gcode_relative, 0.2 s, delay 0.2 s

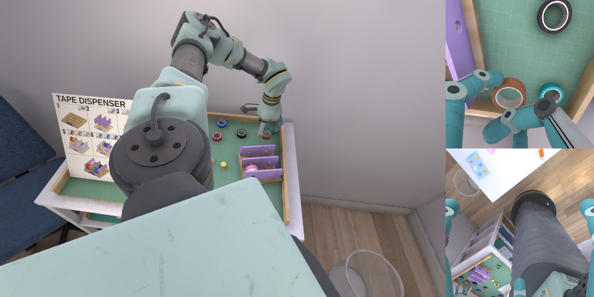R 334 -331 543, -1 0 -100, -99 11 1, 142, tips 0 -82 147, 71 41 147, -71 41 147. L 418 545 81, 0 0 -100, -20 98 0, 44, tips 0 -29 102, 28 -14 147, -27 -14 147. Base. Head 68 51. Camera 54 72 686, 23 58 -78, 93 -37 0

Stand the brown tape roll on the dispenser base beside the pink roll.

T2 G91 G1 X-28.8 Y-35.1 Z1.5 A0.3 B0.3 C-6.4 S41.0
